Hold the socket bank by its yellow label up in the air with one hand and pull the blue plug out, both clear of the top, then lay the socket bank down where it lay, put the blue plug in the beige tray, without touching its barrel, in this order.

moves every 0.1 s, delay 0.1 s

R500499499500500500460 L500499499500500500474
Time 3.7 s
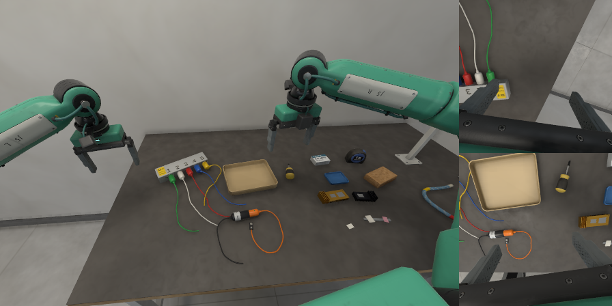C540 R543581359500600501597500526110e626540319 L412595349500600499403499475110e357559277

R497499500500500500460 L500500500500498499500
R494499501500499500460 L501502502499495498500
R489498504500499500460 L502506504498490496500
R484497507500499500472 L504508506498486494500
R480497508500498500500 L504509507498484493500
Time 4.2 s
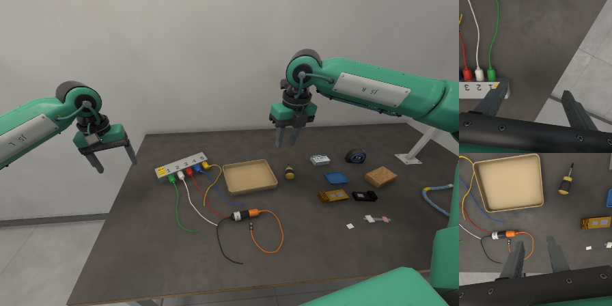C540 R539581361500600501596500527028e624540321 L412597351504600497407503464084e357561278

R477497509500497500500 L505510508497484493500
R475496511500497500500 L505509508497484493500
R475496512501497500500 L505509508498483493500
R475496511501498500500 L504509508498483493500
R474496510500498500500 L504508509498484493500
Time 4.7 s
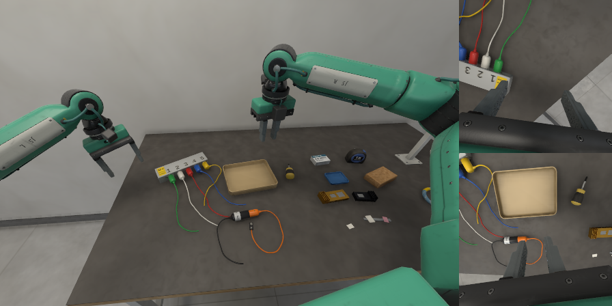C540 R527579367500600501595500532027e613538329 L415602355518598496424512437084e359565279

R474496511500497500500e474494514 L504509509497484493500
R475496512501497500500 L505509509497483492500
R475496511501497500500 L505509509498483492500
R475496511500497501500 L505509509498484493500
R475496511500498501500 L505508509497484493500
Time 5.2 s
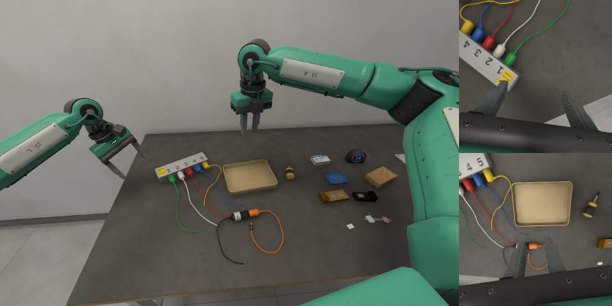C540 R513578374500600500593500537027e599535337 L418608361533594499449517415084e360571279

R475497511500498500500 L505508509497483493500
R475497511500497500500 L504508509498483493500
R475496511501497500500 L504509509498484493500
R475496511501497500500 L504509510498484493500
R475496511 L505508510497483493500
